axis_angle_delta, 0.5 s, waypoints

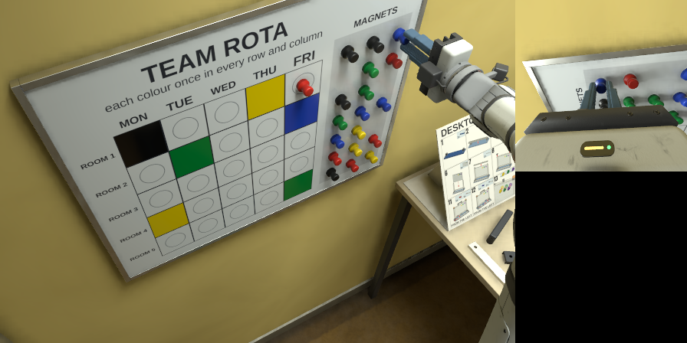R 716 -120 1346, 94 33 -1, -1 1 -100, 19. Camera 19 246 1880, 63 -5 -78, -13 -99 -4

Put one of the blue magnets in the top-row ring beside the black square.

position: -3.3 -0.6 0.0; rotation: -0.57 -0.60 0.56 0.2; gripper: 0.0
